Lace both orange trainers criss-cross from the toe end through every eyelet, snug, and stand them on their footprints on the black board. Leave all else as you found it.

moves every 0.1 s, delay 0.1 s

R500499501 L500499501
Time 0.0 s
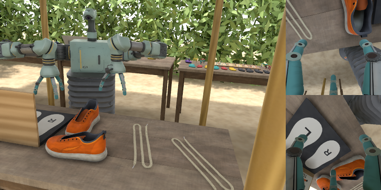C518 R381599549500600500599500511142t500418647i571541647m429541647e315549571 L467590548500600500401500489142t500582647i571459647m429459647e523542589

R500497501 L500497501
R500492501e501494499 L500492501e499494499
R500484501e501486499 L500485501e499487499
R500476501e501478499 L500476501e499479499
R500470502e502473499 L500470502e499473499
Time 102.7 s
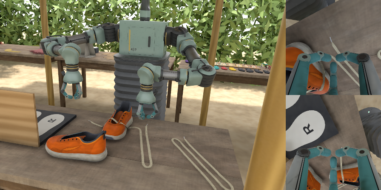C518 R414603539501600501595499532014t500484633i513507633m488508633e369543593 L507620523500600500600500491014t500515633i513493633m487493632e577562528

R506496511499489501500 L502502500
R505497508500492500500
R503498505500496500500
hold
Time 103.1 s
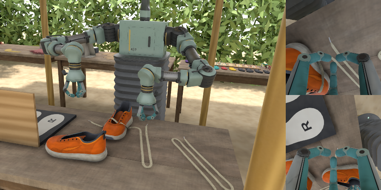C518 R416602542500600500590500544014t500484633i513507633m487508633e368543594 L507622523500600500600500491014t500515633i513493633m487493632e577563529

hold
hold
L502517502
L504533503500499500500
L504536504e500528515
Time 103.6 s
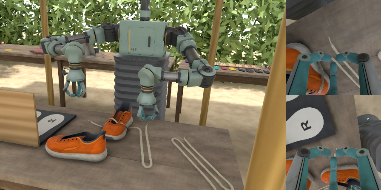C518 R416602543500600500589500545014t500484633i513507633m487508633e368543594 L507623523500600500600500491014t500515633i513493633m487493632e577564529

L503524502e499520511
L501512501
L501507501
L501504501
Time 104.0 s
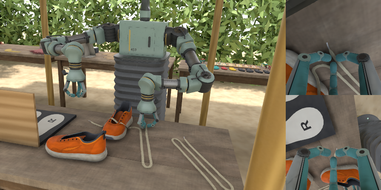C518 R416602543500600500589500545014t500484633i513507633m487508633e368543594 L508633523500600500600500492014t500515633i513493633m487493632e578571533

hold
hold
hold
Lt500495500i496502500m504502500
L501499501
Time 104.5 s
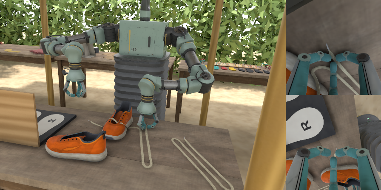C518 R416602543500600500589500545014t500484633i513507633m487508633e368543594 L508634523500600500600500492013t500515633i512493633m487493632e578572534

Lt500495500i495503500m504502500
Lt500495500i495503500m504503500
Lt500495500i495503500m504503500
Lt500495500i495503500m504503500
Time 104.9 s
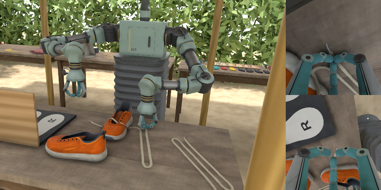C518 R416602543500600500589500545014t500484633i513507633m487508633e368543594 L508634523500600500600500492001t500508633i507496633m492495633e578572534

Lt500495499i495503499m505503499
L501500501t500499499i499501498m506503499
Lm504502499
Lt500496497i494503496m505502496
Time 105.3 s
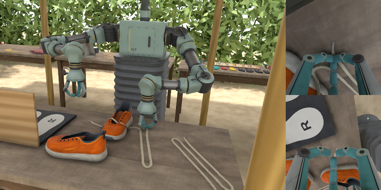C518 R416602543500600500589500545014t500484633i513507633m487508633e368543594 L508634523500600500600500492000t500507634i507496634m494497635e578572533

Lt500493496i491505494m507504494
hold
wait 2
L497489494500490500500
L493478485499480501500
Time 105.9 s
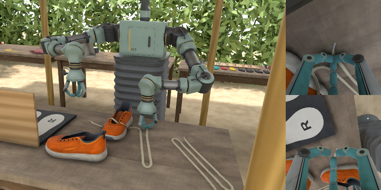C518 R416602543500600500589500545014t500484633i513507633m487508633e368543594 L508634523500600500600500492000t500507634i506496634m494496634e578572534

L485471470499473501500
L480472459499471502500
L476475451499471502500
L474476448499470502500
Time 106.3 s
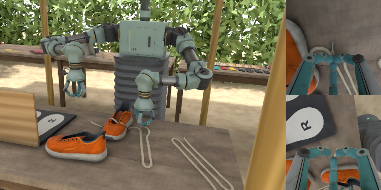C518 R416602543500600500589500545014t500484633i513507633m487508633e368543594 L503626513499600499598501522000t500507634i506496634m494496634e574566529

L472476449499471502500
L470476453499471502500e458483487
L464473466499471503500e456483489
R501498501 L458471480499470503500
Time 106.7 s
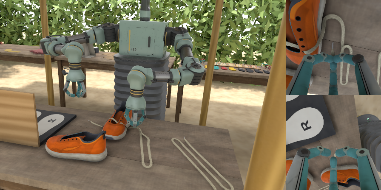C518 R416602543500600500589500545014t500484633i513507633m487508633e368543594 L492618496497600498584503553000t500507634i506496634m494496635e562559524

L451472495499470503500
L446476506500471502500
L443484515500471503500
L441490519500471503500
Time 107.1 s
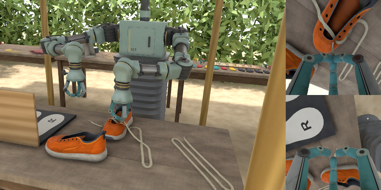C518 R416602543500600500589500545014t500484633i513507633m487508633e368543594 L475610494496600497561505579000t500507634i506496634m494496635e546553521

L441499521500471503500
L442505522500471503500
L446516522500470503500
L451525521500470504500
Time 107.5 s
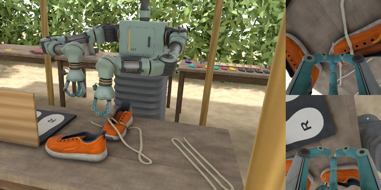C518 R416602543500600500589500545014t500484633i513507633m487508633e368543594 L455610501494600495531506595000t500507634i506496634m494496635e529550524

L459534518500470504500
L466538515501471504500
L475539511501471504500
L483537508501473504500
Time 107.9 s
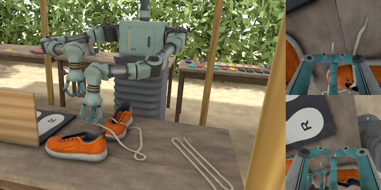C518 R416602543500600500589500545014t500484633i513507633m487508633e368543594 L441622507492600494496506600000t500507634i506496634m494496635e514554532

L491526505500481503500t500497497i495503496m504502495
Lt500503498i502499498m498499497
L500502501499497501500t500508499i506497499m494497498
Lt500508499i507496499m494496499
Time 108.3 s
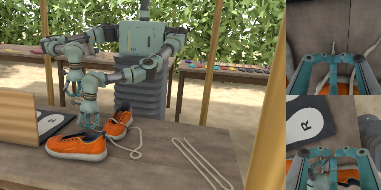C518 R416602543500600500589500545014t500484633i513507633m487508633e368543594 L437630508491599493475505597001t500509633i507496633m492496633e508559538

Li505497500
L502498501
Lm499500500
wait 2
L502495501
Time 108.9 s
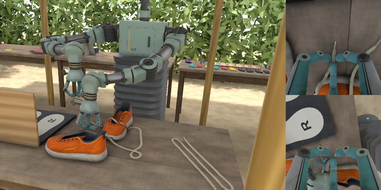C518 R416602543500600500589500545014t500484633i513507633m487508633e368543594 L437630508491599492475505597014t500515632i513493632m487493632e508559537

L502481501
L501464501
L501451501
L501446501
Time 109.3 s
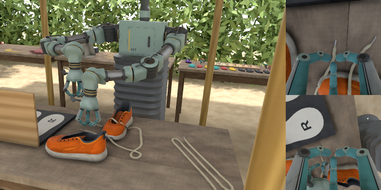C518 R416602543500600500589500545014t500484633i513507633m487508633e368543594 L437624508490599492475505597014t500515632i513493632m487493632e509558536

L502445501
L502448501
L502463501
L501480502
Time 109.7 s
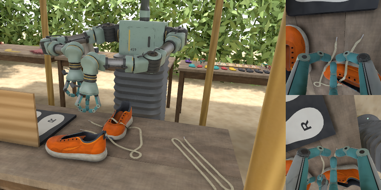C518 R416602543500600500589500545014t500484633i513507633m487508633e368543594 L437606508490599492475505597014t500515632i513493632m487493632e511549531

hold
hold
hold
Lt500504500i504498500m496498500
Lt500513501i511494500m489493500
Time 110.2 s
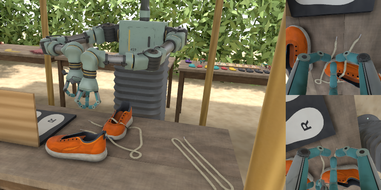C518 R416602543500600500589500545014t500484633i513507633m487508633e368543594 L437603508491599492475505597014t500516632i513493632m487493632e511546530

Lt500518503i517490505m482490505
Lt500518509i518489512m482489512
Lt500522513i522487513m478487513
Lt500524509i523487508m477487508
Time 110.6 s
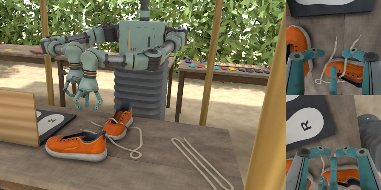C518 R416602543500600500589500545014t500484633i513507633m487508633e368543594 L437603508491599492475505597057t500536639i532482641m468481641e511546530

Lt500527504i525486503m475486503
Lt500529501i525486501m476486501
Lt500523501i521488500m480488500
Lt500513500
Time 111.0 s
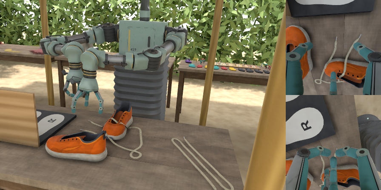C518 R416602543500600500589500545014t500484633i513507633m487508633e368543594 L437604508491599492475505597128t500572647i563464647m437464647e511546530

Lt500507499
Lt500504499
Lt500502500
hold
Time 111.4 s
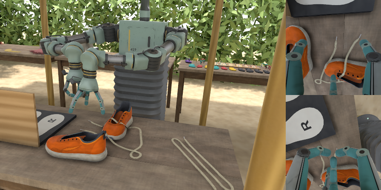C518 R416602543500600500589500545014t500484633i513507633m487508633e368543594 L437604508491599492475505597142t500583646i571459647m429459647e511546530

R503500499500498500500 L508498501499509499500t500499500
R505502495500496500500 L518498501498524499500
R508504491500493500500 L529498501497539498500
R510505489500492500500 L535498501497547498500
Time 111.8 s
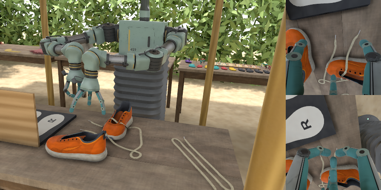C518 R416602542500600500588500547014t500484633i513507633m487508633e369543593 L440603508490599492490507599142t500582647i571459647m429459647e513546529

R511506488500492500500 L537498502496549497500
R510506489500492500500 L536498502496550497500
R509506489500491500500 L535498503495550497500
R509506489500491500500 L535498502495550498500
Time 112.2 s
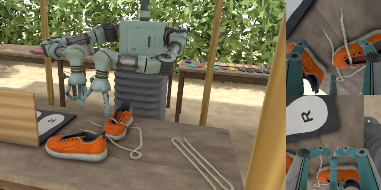C518 R420605537500600500583500555014t500484633i513507633m487508633e371546589 L452603508489599493545511588142t500582646i571459647m429459647e526549525

R510506489499491500500 L535498502495550498500e533513497
R510506489499492500500 L536498502495550498500e533513498
R510505489499492500500 L536498502495550498500e532514500
R510506489500492500500 L536499502495549498500
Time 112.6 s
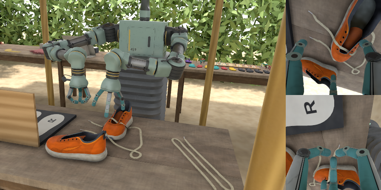C518 R422607533500600500577500564014t500484633i513507633m487508633e374548586 L463603508488599494587514548142t500582646i571459647m429459647e538553523

R510506489500491501500 L535498502495549498500
R509506489500491501500 L535498502494550498500
R509506489500491500500 L535498502494550498500
R509506489500492500500 L535498502494550499500e531513506
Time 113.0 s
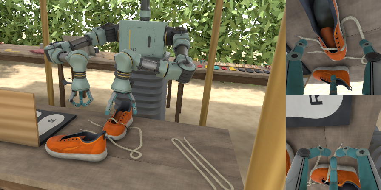C518 R425610529500600500570500571014t500484633i513507633m487508633e378551582 L475603508486599495599513491142t500582646i571459647m429459647e550557523

R510506489500492500500 L535498502494550499500e530514507
R510505488499492500500 L536498502493550499500e530514508
R510505488499492500500 L529506502494541499500e523516509
R509505488499492500500 L517518502496525499500e511522512
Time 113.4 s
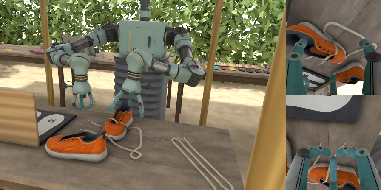C518 R428612525500600500563500578014t500484633i513507633m487508633e381553578 L486603509485599496578509438142t500582646i571459647m429459647e561561524

R510506489500491500500 L505530501
R509506489500491500500 L498537502
R509506489500491500500 L497534502
R509506489500492500500 L498526502500500500500
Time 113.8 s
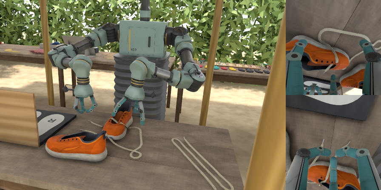C518 R431615521500600500555500584014t500484633i513507633m487508633e385556575 L489613509485599496567508426142t500582646i571459647m429459647e564569529

R509506489500492500500 L500518501
R510506489500492500500 L501514501
R509506489499492500500 L502510505
R510506489499492500500 L503503510
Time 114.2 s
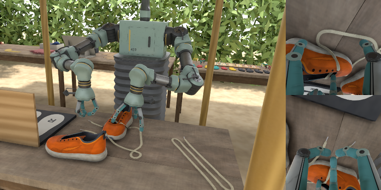C518 R434617516500600501546499589014t500484633i513507633m487508633e389558572 L488620509485599497567508426142t500582646i571459647m429459647e563574532

R509506489499492500500 L505497516
R509506489500491500500 L506494519
R509505489500491500500 L507493520
R509505489500491501500 L506492520e507500501
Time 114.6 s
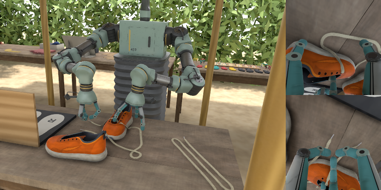C518 R437620512500600500537499593014t500484633i513507633m487508633e394560569 L490620514485599496567508426142t500582646i571459647m429459647e565575533

R508504491499493501500 L505493516e505501501
L503496511
hold
hold
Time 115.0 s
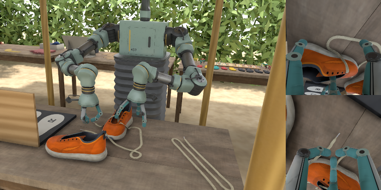C518 R439622509500600500530500595014t500484633i513507633m487508633e398561567 L491618518485599496567508427142t500582646i571459647m429459647e568575533

R500499501 L500498501
hold
R499509500500503500500
R498526500500509500500
R497534500500511500500
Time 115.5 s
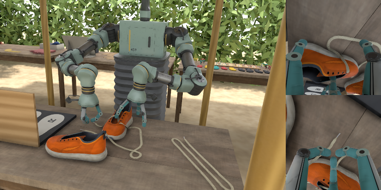C518 R439622509500600500531500595014t500484633i513507633m487508633e398562567 L491618518485599496567508426142t500582646i571459647m429459647e568575533

R498529501
R499517501
R500510501
R500506501
